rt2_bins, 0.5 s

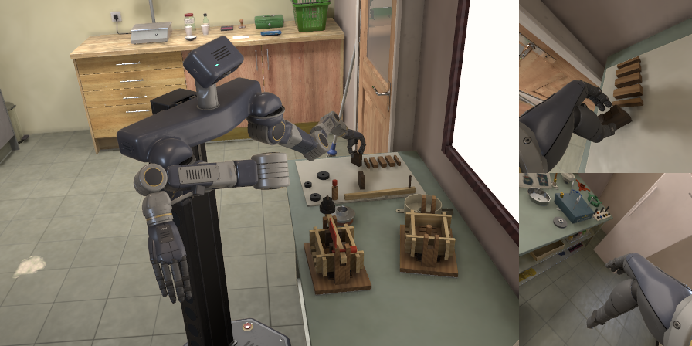R 322 -439 1151, 0 0 -100, 85 -53 0, 96, tips 15 -12 123, 21 106 124, 4 106 125, -13 107 122, -28 104 102. L 72 869 851, 5 13 -99, -36 -92 -13, 31, tips 15 -24 125, 24 -69 126, 7 -70 125, -10 -40 66, -22 -39 59. Base. Camera 1069 -1013 1908, -57 67 -48, 79 62 -7

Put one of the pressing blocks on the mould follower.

0 128 128 128 128 128 128 0 128 128 128 128 128 128 128 128 128 128 128 128 128 128 128 128 128 124 128 128 128 201 128 123 128 128 133 128 128 132 128 128 128 128 128 128 128 128 128 128
